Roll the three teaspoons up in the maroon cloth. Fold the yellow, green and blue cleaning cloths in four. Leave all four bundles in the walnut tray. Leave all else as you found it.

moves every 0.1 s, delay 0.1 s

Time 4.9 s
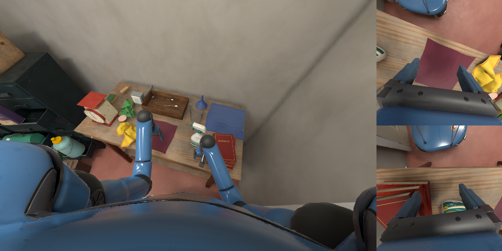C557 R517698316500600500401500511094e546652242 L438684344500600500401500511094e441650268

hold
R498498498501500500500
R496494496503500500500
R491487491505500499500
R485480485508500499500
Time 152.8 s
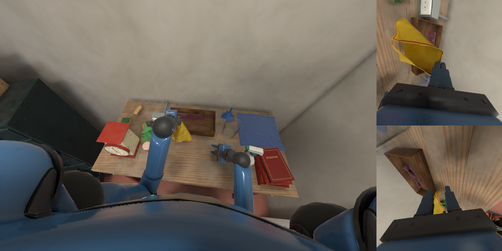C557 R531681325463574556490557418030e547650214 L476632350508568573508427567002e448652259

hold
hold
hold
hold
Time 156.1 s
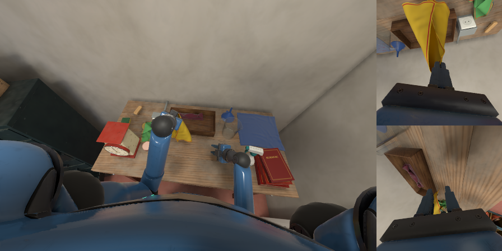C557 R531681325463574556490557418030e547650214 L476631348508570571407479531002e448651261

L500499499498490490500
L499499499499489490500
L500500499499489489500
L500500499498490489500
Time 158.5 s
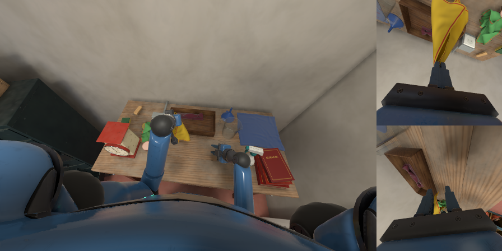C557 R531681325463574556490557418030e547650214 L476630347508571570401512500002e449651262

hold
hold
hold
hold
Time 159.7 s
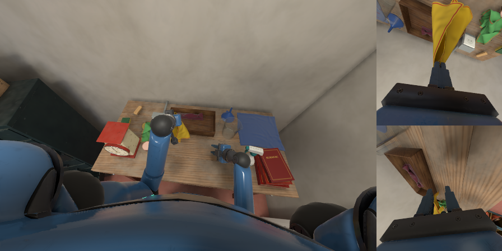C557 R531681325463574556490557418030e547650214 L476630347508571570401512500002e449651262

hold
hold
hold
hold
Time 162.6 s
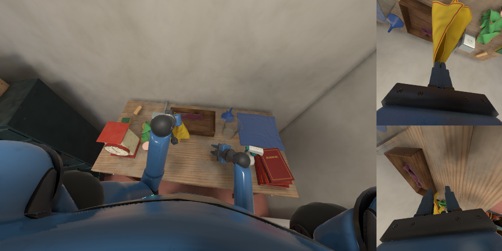C557 R530681326462573556489557419030e547650213 L476630347508571570401512500002e449651262

R480503499501501516500
R478503498501501517500
R478502498502501517500
R478502499502501517500
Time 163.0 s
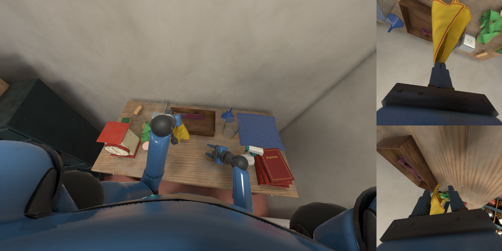C557 R523683325449564558476554419044e547650211 L476630347508571570401512500002e449651262

R478502499501501517500
R479502499500500517500
R479502500499500517500
R478501504497500517500
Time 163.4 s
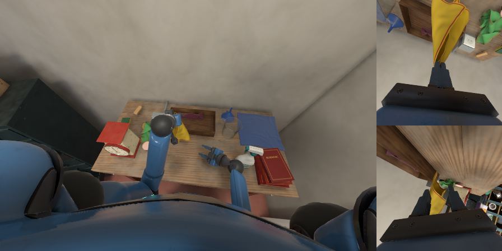C557 R513684325435547559462547421044e547649210 L476630347508571570401512500002e449651262

R478501506496500517500
R478500508495499517500
R478500508495499516500
R479500508495499516500
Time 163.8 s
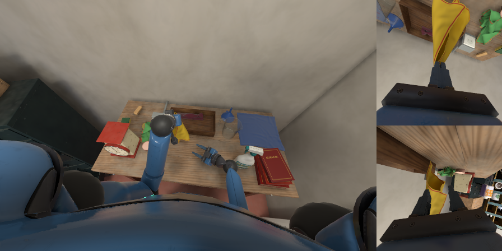C557 R502684328423530557451528418044e549651217 L476630347508571570401512500002e449651262

R479501507494499516500
R479500508494499516500
R479499508495499516500
R485500506496499512500
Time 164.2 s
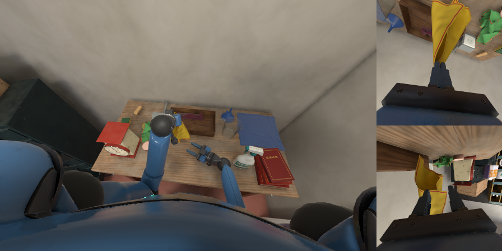C557 R492684331417515554447508416044e550652225 L476630347508571570401512500002e449651262

R491500503497499507500
hold
R499500500
hold
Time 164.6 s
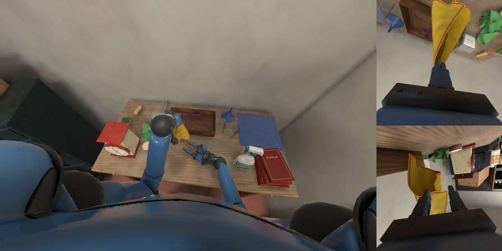C557 R488684333415509552447500415044e550652227 L476630347508571570401512500002e449651262

hold
hold
hold
hold
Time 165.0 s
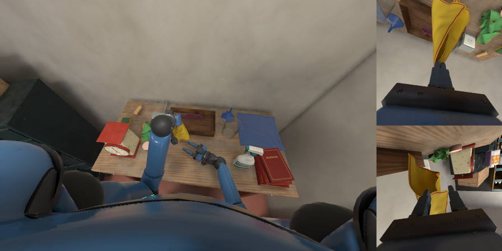C557 R488685333415509552448500415044e550652228 L476630347508571570401512500002e449651262

hold
hold
hold
hold
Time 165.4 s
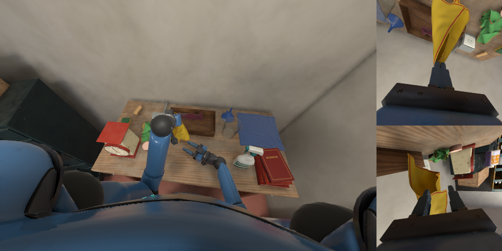C557 R488685333415509552448500415044e550652227 L476630347508571570401512500002e449651262

hold
hold
R499500500
R497501502500500499500
R494502504499500498500
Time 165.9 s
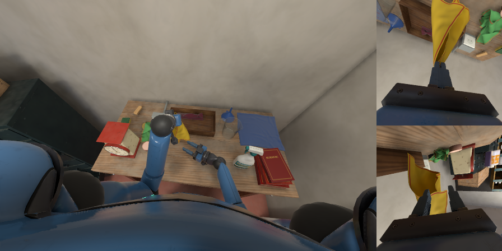C557 R488685333415510552448500415044e550652228 L476630347508571570401512500002e449651262

R491504505498500498500
R490504506498500497500
R491504506499500497500
R494503504499500498500
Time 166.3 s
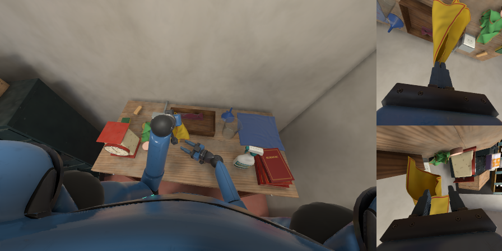C557 R484687335416514552448500415044e549653231 L476630347508571570401512500002e449651262

R497502503
R498500501
hold
hold
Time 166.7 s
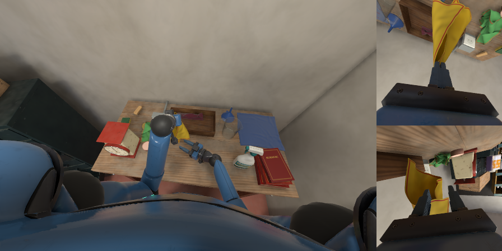C557 R483687336416515552447500415044e549653232 L476630347508571570401512500002e449651262

hold
hold
hold
hold
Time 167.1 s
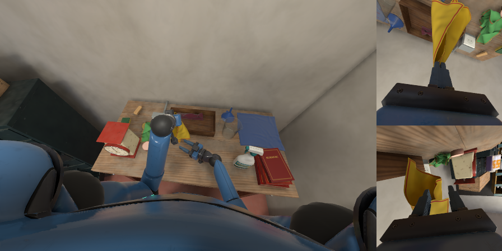C557 R483687336416515552447500415044e549653232 L476630347508571570401512500002e449651262

hold
hold
hold
hold
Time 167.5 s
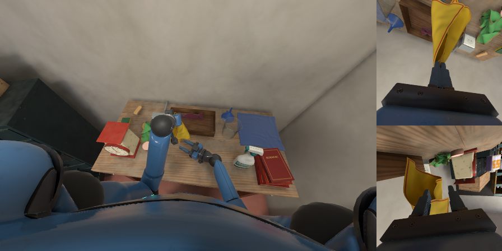C557 R483687336416515552447500415044e549653232 L476630347508571570401512500002e449651262

hold
hold
hold
hold
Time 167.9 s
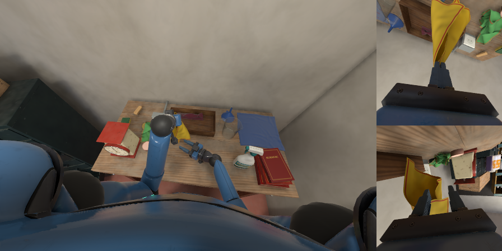C557 R483687336416515552447500415044e549653232 L476630347508571570401512500002e449651262

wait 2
R499500501
R497500502499500499500
R494500504
R492500506
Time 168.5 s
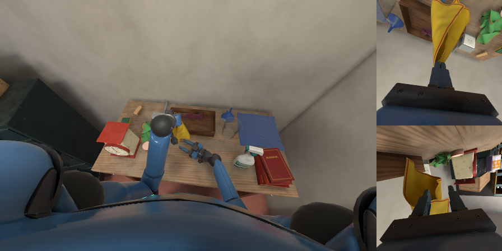C557 R482687337416516552448500415044e549653233 L476630347508571570401512500002e449651262

R491500507
R490499507
R490499506499500499500
R492500506
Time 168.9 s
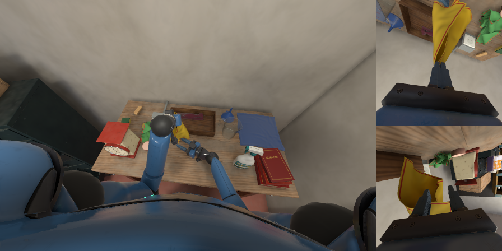C557 R477687340416517552448500415044e548653237 L476630347508571570401512500002e449651262

R494500505
R496500503
hold
hold
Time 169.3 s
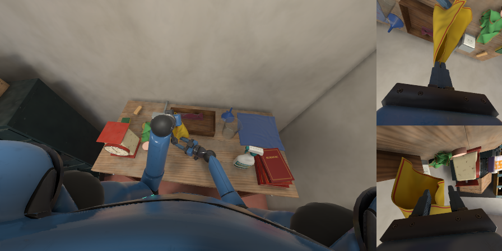C557 R475687342416518552447500415044e547653239 L476630347508571570401512500002e449651262

hold
hold
hold
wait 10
R498500501
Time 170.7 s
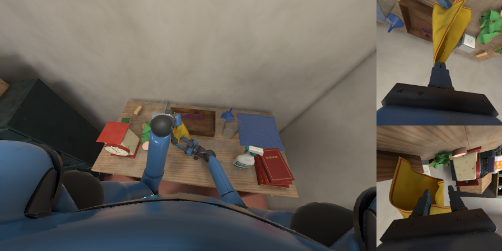C557 R475687342416518552447500415044e547653239 L476630347508571570401512500002e449651262

R495501502
R494501503
R495500503
R497500501
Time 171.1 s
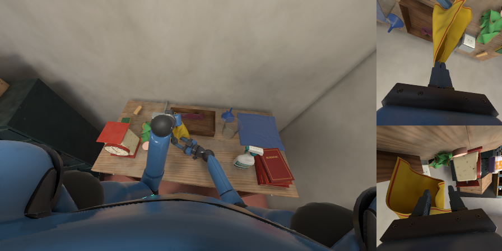C557 R473688343416518552447500415044e547653241 L476630347508571570401512500002e449651262

hold
hold
hold
R500500500500500500460
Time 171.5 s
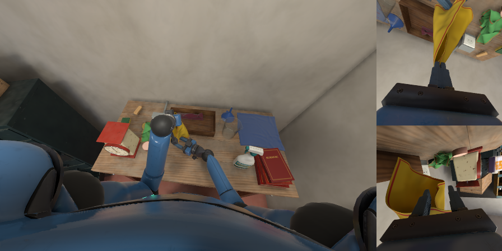C557 R473688343416518552447500415044e547653241 L476630347508571570401512500002e449651262

R500500500500500500460
R500499500500500500460
hold
R500500500500500500461
